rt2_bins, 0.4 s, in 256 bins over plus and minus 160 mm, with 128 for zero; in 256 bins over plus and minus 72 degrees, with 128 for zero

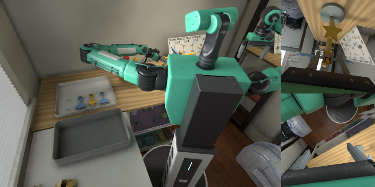R 260 -297 468, 0 0 -100, 0 100 0, 110. L 541 145 261, 35 -79 -50, 92 40 0, 46. Base. Camera -594 240 890, 75 5 -66, 9 -100 2

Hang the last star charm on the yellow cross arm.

0 128 128 128 128 128 128 0 122 148 158 136 132 134 148 128 128 128
